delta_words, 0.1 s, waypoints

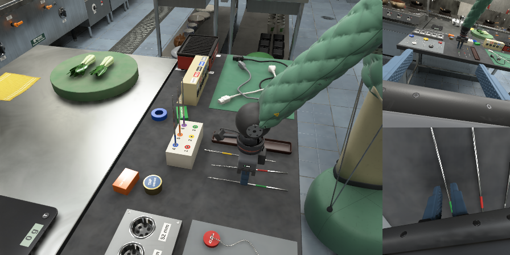R 144 650 567, 0 100 0, 22 0 98, 16. L 813 354 224, -97 11 23, 23 1 97, 110. Camera 677, -1 63 77, 100 1 0

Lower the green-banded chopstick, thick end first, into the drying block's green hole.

R right 3 down 14 near 2 tipaway 0 L right 0 tipaway 0
